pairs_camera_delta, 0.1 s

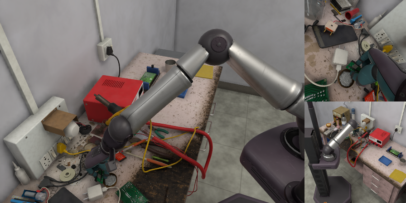R -174 259 785, 13 77 63, -99 11 8, 0, tips 16 37 122, 17 54 124, 6 44 65, -10 42 58, -21 41 52. Camera 721, -1 -77 -64

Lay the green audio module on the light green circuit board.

position x=+1 y=-3 z=-3 thumb thumb_x=-1 thumb_y=+1 thumb_z=+0 index index_x=+0 index_y=+0 index_z=+0 middle middle_x=+0 middle_y=+0 middle_z=+0 ring ring_x=+0 ring_y=+1 ring_z=-1 little little_x=+0 little_y=+0 little_z=+0
